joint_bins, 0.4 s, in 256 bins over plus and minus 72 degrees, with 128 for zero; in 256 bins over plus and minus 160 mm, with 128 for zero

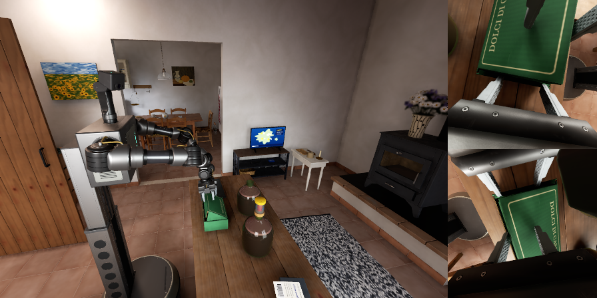R joints 82 -9 -123 67 -57 -2 83, 536 6 139, 11 -1 -99, 99 -8 11, 51. L joints 75 14 -124 65 -30 16 54, 560 96 87, -3 -41 -91, -100 8 0, 75. Torso joints 909. Base. Camera 383 -1056 930, 22 90 -37, 97 -24 0

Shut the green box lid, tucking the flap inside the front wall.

124 129 127 141 129 102 139 153 128 128 128 128 128 128 128 174 128 128 128 128
